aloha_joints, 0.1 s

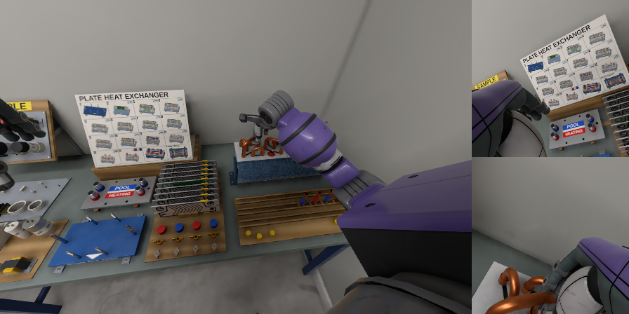R joints 39 41 -13 107 22 -92 47, 510 -339 215, 5 3 -100, 87 -50 3, 4, tips 16 37 124, 24 56 125, 6 56 125, -10 38 59. L joints 125 58 -83 127 -99 91 -111, 408 168 444, 0 0 -100, -100 0 0, 96, tips 15 12 123, 21 -106 124, 4 -106 125, -13 -107 122. Torso joints 517. Base. Head -27 44. Camera 102 -37 609, 64 -33 -70, -46 -89 0
[2.187, 1.007, -1.441, 2.217, -1.727, 1.583, -1.941, 1.00, 0.015, 0.012, 0.123, 0.021, -0.106, 0.124, 0.004, -0.106, 0.125, -0.013, -0.107, 0.122, 0.682, 0.718, -0.231, 1.874, 0.378, -1.602, 0.825, 0.04, 0.016, 0.037, 0.124, 0.024, 0.056, 0.125, 0.006, 0.056, 0.125, -0.010, 0.038, 0.059, 0.517, 0.000, 0.000, 0.000, -0.473, 0.769]

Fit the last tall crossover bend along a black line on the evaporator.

[2.187, 1.007, -1.441, 2.217, -1.727, 1.583, -1.941, 1.00, 0.015, 0.012, 0.123, 0.021, -0.106, 0.124, 0.004, -0.106, 0.125, -0.013, -0.107, 0.122, 0.672, 0.716, -0.232, 1.869, 0.373, -1.589, 0.827, 0.00, 0.016, 0.046, 0.121, 0.023, 0.052, 0.123, 0.006, 0.051, 0.123, -0.010, 0.038, 0.059, 0.517, 0.000, 0.000, 0.000, -0.473, 0.769]
